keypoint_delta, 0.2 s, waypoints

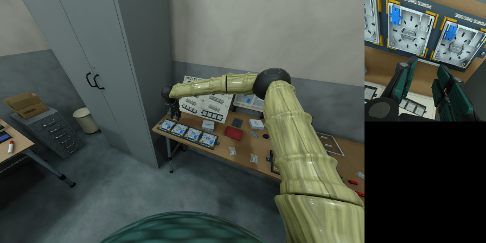R -48 546 705, 15 95 26, -89 1 46, 39. Base. Camera 1436, 0 65 76, 100 0 0

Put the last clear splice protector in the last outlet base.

R443538507492500505504500499 B500500500
